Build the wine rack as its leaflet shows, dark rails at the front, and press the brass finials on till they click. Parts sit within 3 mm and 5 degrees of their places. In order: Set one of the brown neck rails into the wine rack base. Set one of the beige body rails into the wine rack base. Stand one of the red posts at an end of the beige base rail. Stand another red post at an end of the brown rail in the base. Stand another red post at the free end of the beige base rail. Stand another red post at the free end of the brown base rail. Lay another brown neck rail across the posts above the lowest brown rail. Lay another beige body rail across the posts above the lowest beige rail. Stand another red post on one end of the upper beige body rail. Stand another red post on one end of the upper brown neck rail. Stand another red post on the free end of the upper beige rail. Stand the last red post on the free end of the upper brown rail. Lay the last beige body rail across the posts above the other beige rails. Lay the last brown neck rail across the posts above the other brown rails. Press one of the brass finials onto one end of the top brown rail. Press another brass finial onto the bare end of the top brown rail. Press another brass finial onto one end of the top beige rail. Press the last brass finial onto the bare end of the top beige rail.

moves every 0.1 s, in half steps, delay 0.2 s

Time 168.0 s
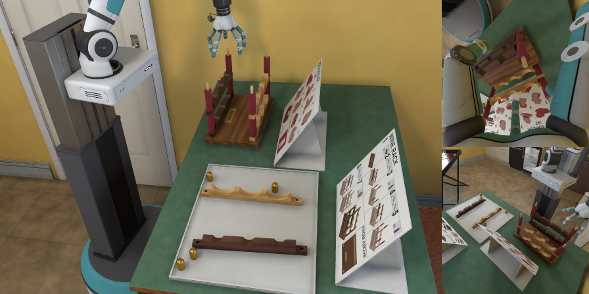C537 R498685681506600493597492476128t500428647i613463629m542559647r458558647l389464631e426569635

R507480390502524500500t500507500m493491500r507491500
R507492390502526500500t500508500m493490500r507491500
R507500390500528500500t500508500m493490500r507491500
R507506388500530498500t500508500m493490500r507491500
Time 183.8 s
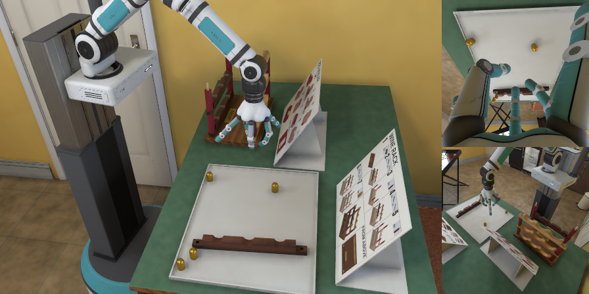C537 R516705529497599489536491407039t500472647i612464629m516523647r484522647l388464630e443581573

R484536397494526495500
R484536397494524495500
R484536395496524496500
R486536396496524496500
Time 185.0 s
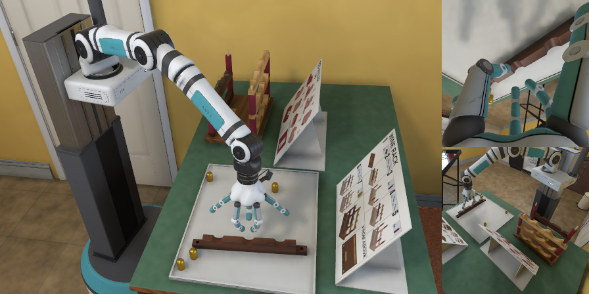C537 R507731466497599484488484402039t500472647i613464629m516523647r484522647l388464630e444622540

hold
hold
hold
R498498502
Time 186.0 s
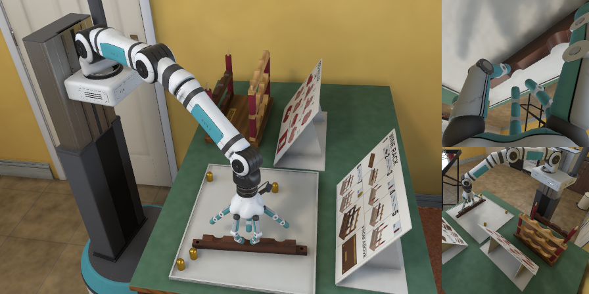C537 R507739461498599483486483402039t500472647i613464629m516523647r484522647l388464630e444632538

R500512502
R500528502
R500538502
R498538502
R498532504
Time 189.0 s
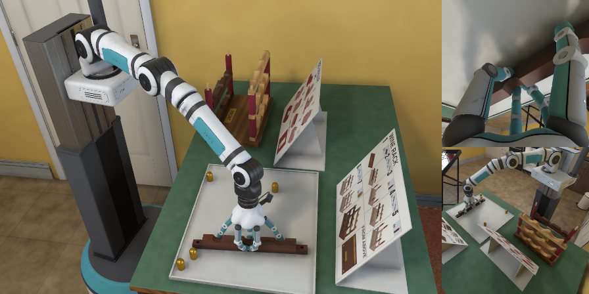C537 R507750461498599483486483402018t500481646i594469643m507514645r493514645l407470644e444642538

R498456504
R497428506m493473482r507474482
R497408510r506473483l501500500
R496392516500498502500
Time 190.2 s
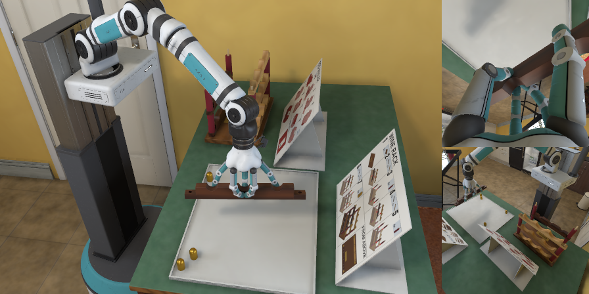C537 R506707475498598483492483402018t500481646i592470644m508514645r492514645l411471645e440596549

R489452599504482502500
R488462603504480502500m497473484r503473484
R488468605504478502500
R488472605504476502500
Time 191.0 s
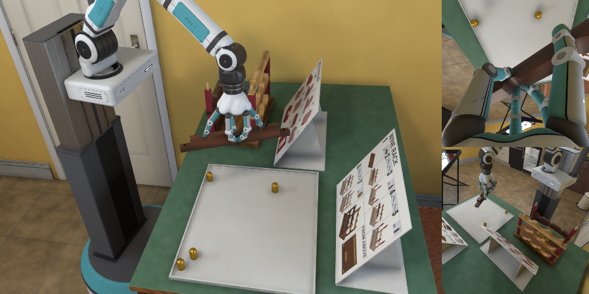C537 R501687519500599486523486404018t500480646i592470644m508513645r492513645l411471645e429568573

R486472603506472503500t500535472r501473485
R486472603504472502500
R488472603504472502500
R488472603504472502500m499473485r500473485
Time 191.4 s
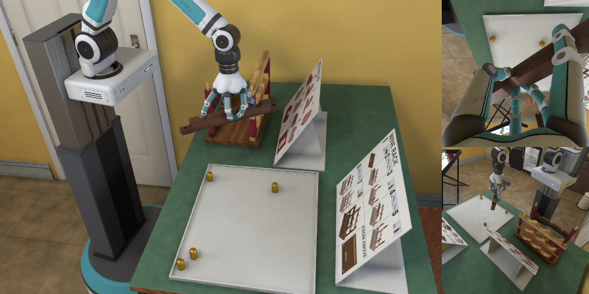C537 R499682539501599488540489409018t500480646i592470644m508513645r492513645l411471645e422561584

R488472603504472500500
R486472603504472500500
R486472603504472502500m500473485
R486472603504472502500
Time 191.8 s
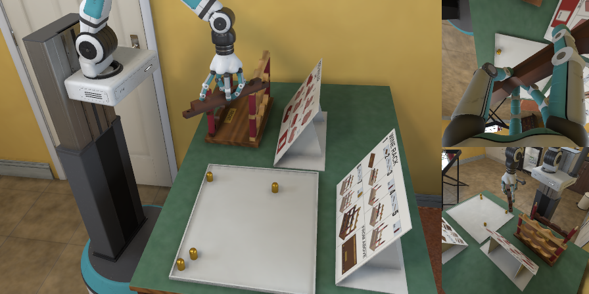C537 R497676565502600490560491421018t500480646i592470644m508513645r491513645l411471645e414556593

R488472603504474500500
R486472603504474500500m501473486r499473486
R486472603504474500500
R486472603504476500500
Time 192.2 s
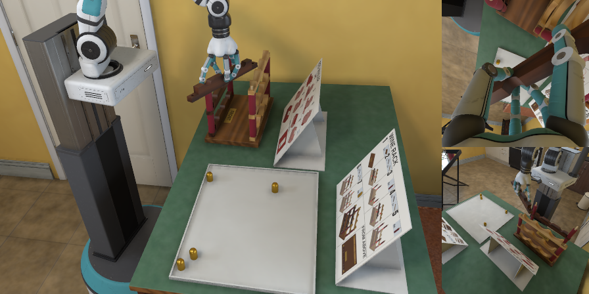C537 R495670588503600492576493435018t500480646i592470644m509513645r491513645l411471645e407553599

R486474603504476500500
R486476605504476500500
R488482605502478500500t500535471m502473486r498473486
R488488605502480498500
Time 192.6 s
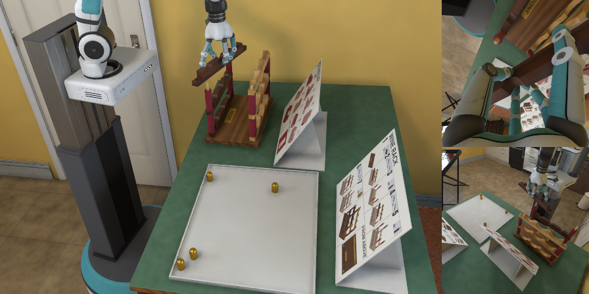C537 R492665610504600495587494450019t500480646i592470644m509513645r491513645l411471645e402552603

R488498605504482498500
R486514603504484500500
R487532595502486500500
R491554576502488500500m503473486r497473486
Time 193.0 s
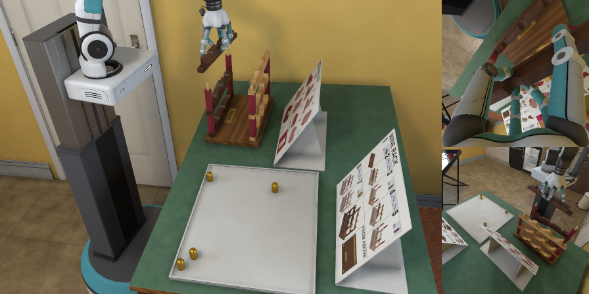C537 R490663634505600496593494464019t500480646i592470644m509513645r491513645l411471645e401552607

R494570552502492500500
R495564526
R495546507
R496522498
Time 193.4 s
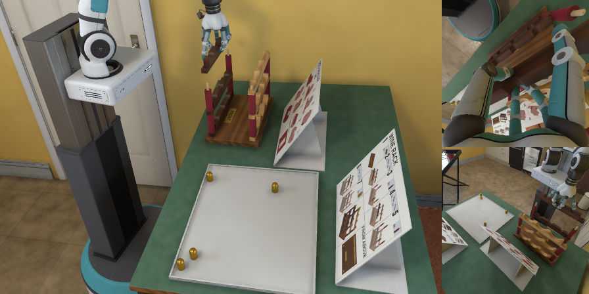C537 R488674651505600497596495473019t500480646i592470644m509513645r490513645l411471645e409555614

Rm504473486
hold
R498496500
hold
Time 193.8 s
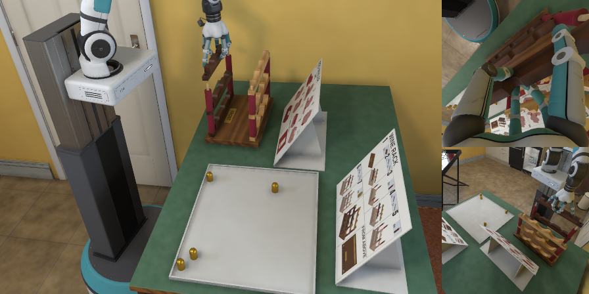C537 R488681652505600498596495473019t500480646i592470644m509513645r490513645l411471645e412557616

hold
R498498496
hold
hold
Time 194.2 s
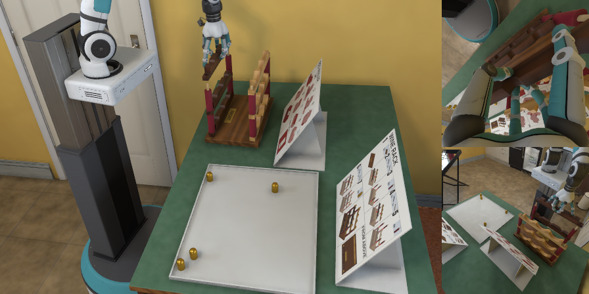C537 R488681652505600498596495473019t500480646i592470644m509513645r491513645l411471645e412557616

R496498498
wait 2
R498504498
R498510496
R496512496
R496512498
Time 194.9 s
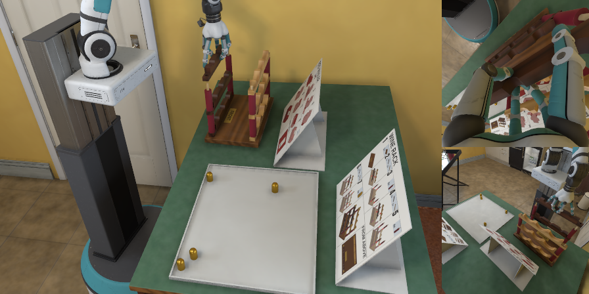C537 R488681652505600498596495473019t500480646i592470644m509513645r491513645l411471645e413557616

R496510498
R498508498
R498508498t500536470m505473487r496473486
R498506500
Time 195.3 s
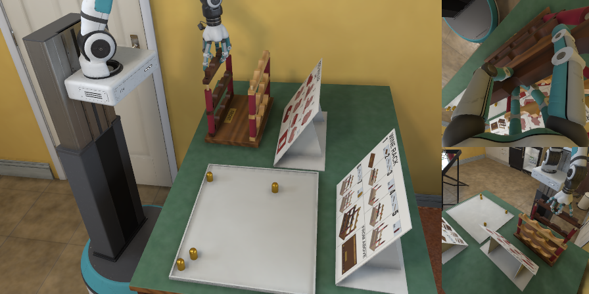C537 R488685651505600498596495473019t500480646i592470644m509513645r491513645l411471645e414557617

R496502500
hold
hold
R498496498
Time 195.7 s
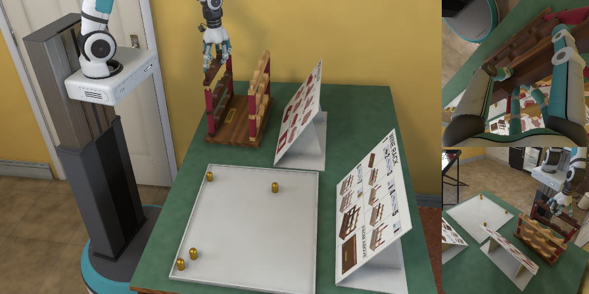C537 R488687652505600498596495473019t500480646i592470644m510513646r490513645l411471645e415558618

hold
R498504498
R498510500
R498516500
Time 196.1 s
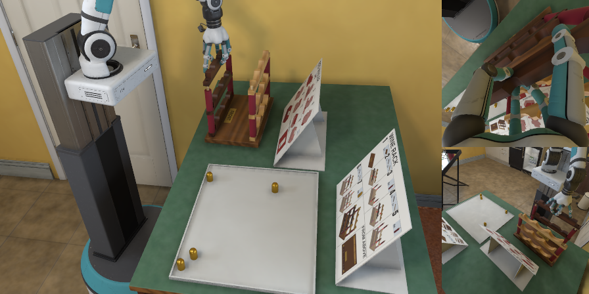C537 R488687651505600498596495473019t500480646i592470644m510513646r490513645l411471645e415558618

R498516498
R496516498
R496512498
R496508500
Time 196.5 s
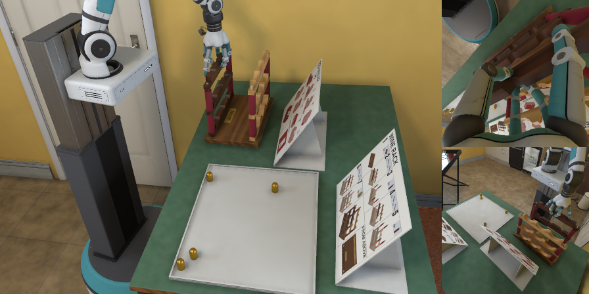C537 R488691651505600498596495473019t500480646i592470644m510513646r490513645l411471645e417559619

R498504498
R498502498
hold
hold
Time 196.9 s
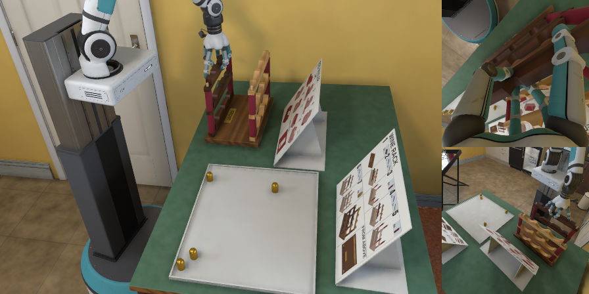C537 R488693651505600498596495473019t500480646i592470644m510513646r490513645l411471645e419560619

Rt500520487m497488494r502487494
Rt500500501m499500500r500499500
Rt500499500m501500500r499500500
Rm502500500r498500500
Rt500500499m502500500r498500500
Rt500500499i501500499m502501500r498501500l498500499
Rt500496500i503499499m504504500r496504500l497499499
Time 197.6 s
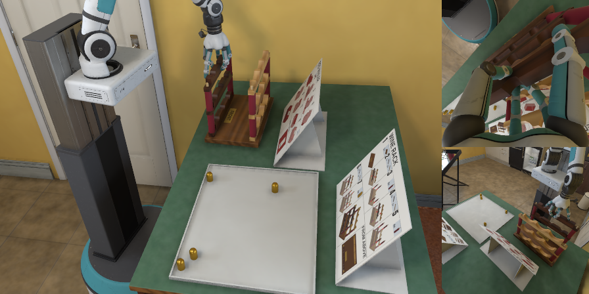C537 R488693651505600498596495473023t500477647i592470644m510515646r490515646l411471645e419560619

Rt500493500i512496493m507508500r493508500l487496493
Ri512496492m505507500r495506500l484495490
Rt500498500m502504500r497504501l485495490
Rt500501500i510497491l489497492
Ri511497490l493498494
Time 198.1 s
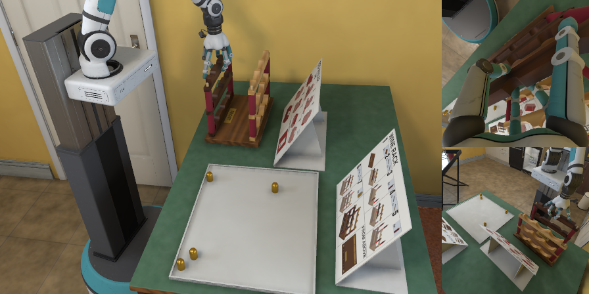C537 R488693651505600498596495473038t500471646i602467639m516521646r485521646l400467639e419560619

Rl496499496
Rl497499497
Ri507498494
R496488498t500503500i505498496m499498500r502497500
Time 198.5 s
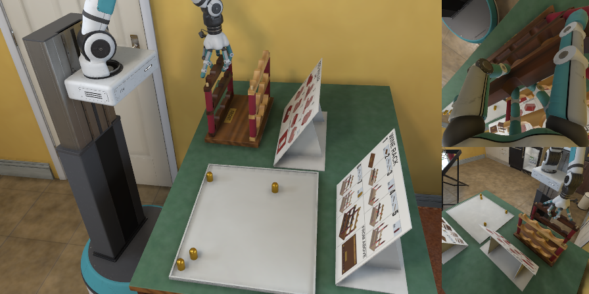C537 R488693651505600498596495473040t500472646i607465634m516522646r484523647l389464631e419560619

R496470498t500503499m499498499r502497499
R496448483t500512495i499500501m494491496r507490495l504501503
R494428463t500501500i501500499m499499500r501499500l499500500
R489428434502500502500t500504499i499500501m498497499r502497499l501500501
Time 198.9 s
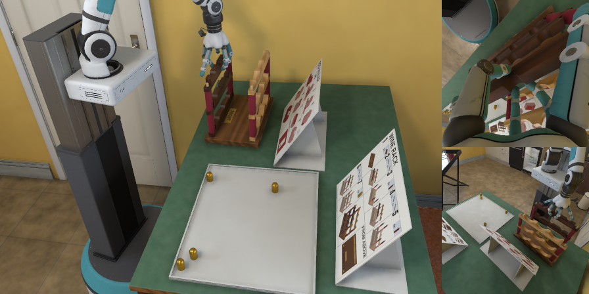C537 R488690651505600498596495473036t500474646i612464630m516521646r485521647l387464629e417559618

R486446410t500510495i497501503m494493496r506492496l503501503
R486470394500502502500t500498501i501499498m501501501r499501501l499500500
R484488390t500493504i502499498m503504503r497505503l498499498
R485502388500502502500i503499497
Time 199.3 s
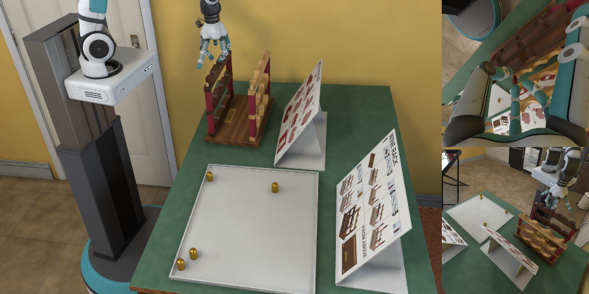C537 R486677638504600499596496473021t500482643i611464631m512516644r489515644l389464631e407554610

R487510388i504499496
R487516388500502502500t500499500i502500498
R485520388498504502500i503499497
R485524388i503499497
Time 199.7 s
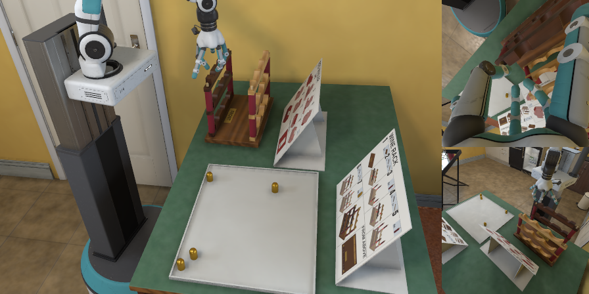C537 R483676615503600500596497471032t500476647i611464631m514519647r486519647l387463629e401552604

R484526390500502500500
R486530392500502500500
R486536392500504502500
R486544396
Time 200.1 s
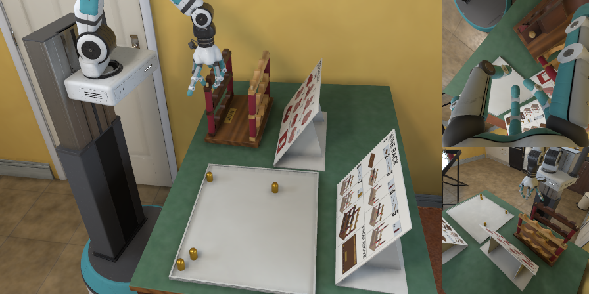C537 R481681591502600500595498470033t500476646i612464630m514520647r486520647l387463629e402552599

R487554400498502502500
R489564406
R490574414
R489584424
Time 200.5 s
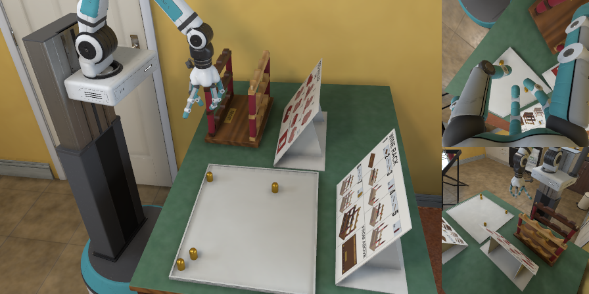C537 R478689571501600501595499468033t500476646i612464630m514520647r486520647l387463629e410555592

R491594437498502500500
R492600449
R494604461
R495606473
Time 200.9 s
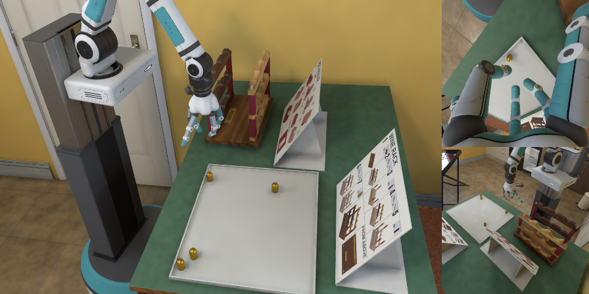C537 R476708552500600500594500467033t500476646i612464630m514520647r486520647l387463629e423563580

R496606483
R497590492
R496566498500500500500
R498538500
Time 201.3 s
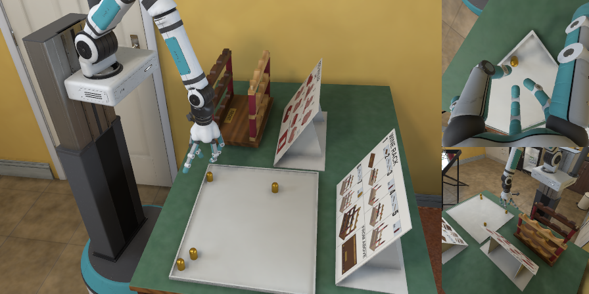C537 R475731546500600500594500467033t500476646i612464630m514520647r486520647l387463629e437577568

R498516500
hold
hold
R498508500
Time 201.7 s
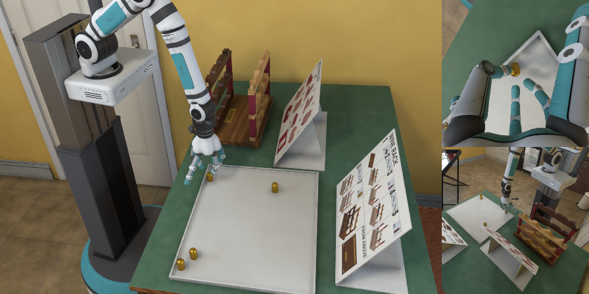C537 R475741545500600500594500467033t500476646i612464630m514520647r486520647l387463629e442584565

R498518500
R498524500
R498522500
R496522500
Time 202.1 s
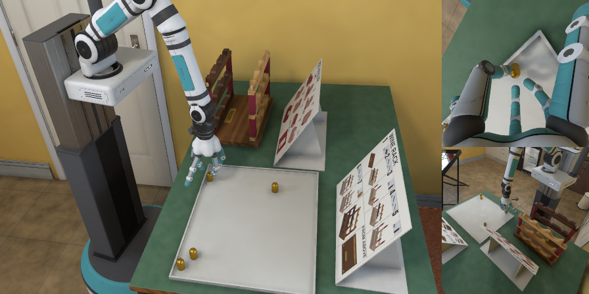C537 R475743545500600500594500467033t500476646i612464630m514520647r486520647l387463629e444586564

R498516500
R498510500
hold
hold
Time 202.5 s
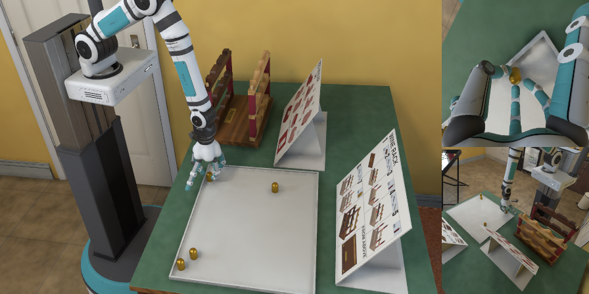C537 R475748545500600500594500467033t500476646i612464630m514520647r486520647l387463629e446590563

hold
Rt500503500i501500499m498497500r502496500
Rt500507500m496494500r504494500
Rt500509500m494492500r504494500
Rt500505500m497495499r504495499
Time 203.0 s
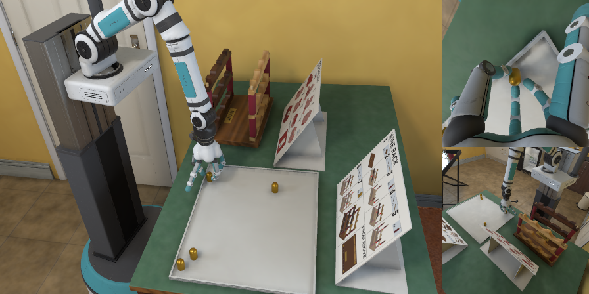C537 R475749545500600500594500467030t500477646i611464631m514519647r487518647l387463629e446590563

Rt500499500m498497500r501499500
Rt500513492i501500499m493490493r508489493l503501503
Rt500525483i498500501m486482485r514481485l506502505
Rt500531477i495501504m483477480r517476480l506502505
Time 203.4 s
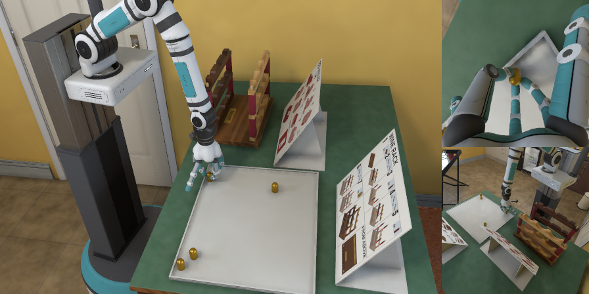C537 R475749545500600500594500467021t500481647i610464632m511514648r489515648l387463629e446590563

R498488500t500532476i494502504m483477480r517476479l506502505
R498470500t500532475i496502503m482476479r518475478l506502505
R498444500i498501502l506502505
R498418500l506502504
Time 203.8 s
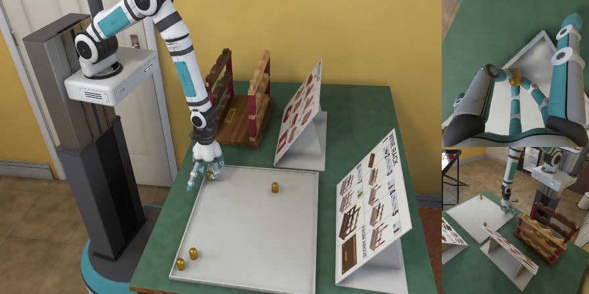C537 R475747545500600500594500467017t500483645i601467639m510513646r490514646l394465635e446590563

R498398502i501499499l506502504
R500390504l506502504
R499390512500500500500i499500500m482476478l507502504
R500392520i498501501
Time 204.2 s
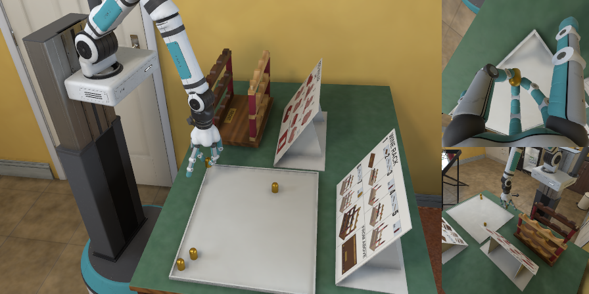C537 R475732545500600500594500467017t500484645i600468640m510513646r491514646l401468640e437577568

R503394529i497501502r517474478
R505396541i495502503l504501502
R506404553500498500500
R509412563
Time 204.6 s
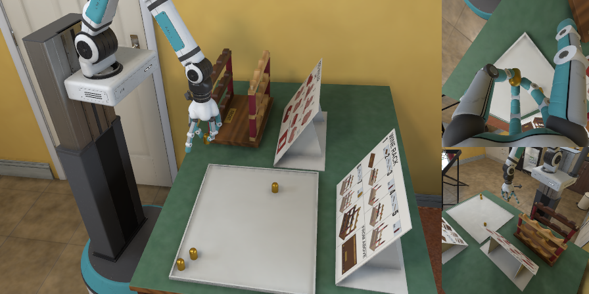C537 R476706551500600500594499467017t500484645i597468641m510513646r490514646l407469643e423563579

R512422574
R513432584502498500500t500531476i498501501l501501500
R512442592
R513454598502498500500
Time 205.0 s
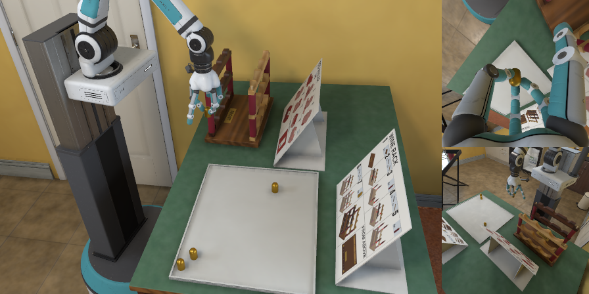C537 R478688565501600499595499468017t500484645i594470643m509513646r490514646l410470645e410555590

R514466602502496500500i498500501
R514474604
R514480606502496500500
R516484609
